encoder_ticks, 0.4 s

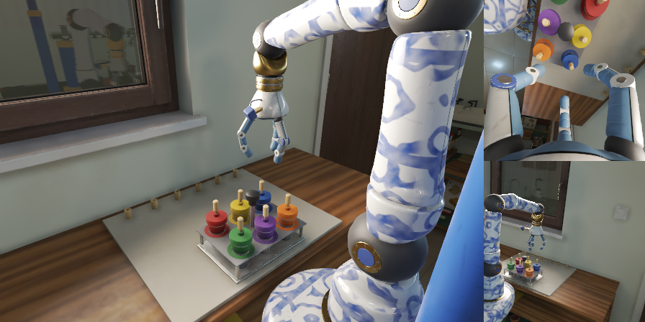R joints 5 -3 -6 109 0 75 -1, 391 -63 244, 0 1 -100, 99 -16 0, 68, tips 0 -42 147, 37 21 147, -36 21 146. Torso joints 430. Base. Camera -76 410 522, 69 -59 -42, -65 -76 0
2102,2009,1981,3290,2047,2896,2033,68,0,-42,147,37,21,147,-36,21,146,430,0,0,2048

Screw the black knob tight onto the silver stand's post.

2124,2035,1956,3251,2046,2907,1988,70,0,-43,147,37,21,147,-36,22,146,430,0,0,2048
